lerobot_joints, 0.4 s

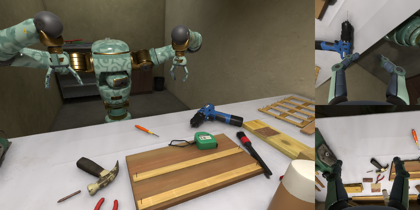R joints 124 54 -85 114 114 -106 -26, 352 -170 978, 0 0 -100, 0 100 0, 83, tips 0 -50 96, 0 49 97. L joints 148 67 -116 117 114 -104 93, 331 254 956, -7 7 -99, -71 -70 0, 28, tips 0 20 97, 0 -18 97. Torso joints 230. Camera 904 -37 1133, -86 29 -43, 32 95 1
{"right_j1.pos": 124.0, "right_j2.pos": 54.4, "right_j3.pos": -84.6, "right_j4.pos": 114.4, "right_j5.pos": 114.2, "right_j6.pos": -106.4, "right_j7.pos": -25.9, "right_grip.pos": 100, "right_thumb_x.pos": 0.0, "right_thumb_y.pos": -49.5, "right_thumb_z.pos": 96.4, "right_index_x.pos": 0.0, "right_index_y.pos": 49.0, "right_index_z.pos": 96.9, "left_j1.pos": 147.5, "left_j2.pos": 66.8, "left_j3.pos": -116.3, "left_j4.pos": 117.4, "left_j5.pos": 114.1, "left_j6.pos": -104.0, "left_j7.pos": 92.5, "left_grip.pos": 33, "left_thumb_x.pos": 0.0, "left_thumb_y.pos": 20.3, "left_thumb_z.pos": 96.6, "left_index_x.pos": 0.0, "left_index_y.pos": -18.5, "left_index_z.pos": 97.0, "t1.pos": 229.9}

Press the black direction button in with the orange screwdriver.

{"right_j1.pos": 123.7, "right_j2.pos": 54.6, "right_j3.pos": -84.7, "right_j4.pos": 114.5, "right_j5.pos": 113.8, "right_j6.pos": -106.4, "right_j7.pos": -26.0, "right_grip.pos": 100, "right_thumb_x.pos": 0.0, "right_thumb_y.pos": -49.5, "right_thumb_z.pos": 96.5, "right_index_x.pos": 0.0, "right_index_y.pos": 49.0, "right_index_z.pos": 96.9, "left_j1.pos": 142.7, "left_j2.pos": 61.4, "left_j3.pos": -116.3, "left_j4.pos": 122.3, "left_j5.pos": 111.9, "left_j6.pos": -98.0, "left_j7.pos": 83.7, "left_grip.pos": 31, "left_thumb_x.pos": 0.0, "left_thumb_y.pos": 18.3, "left_thumb_z.pos": 96.6, "left_index_x.pos": 0.0, "left_index_y.pos": -18.4, "left_index_z.pos": 96.0, "t1.pos": 231.0}
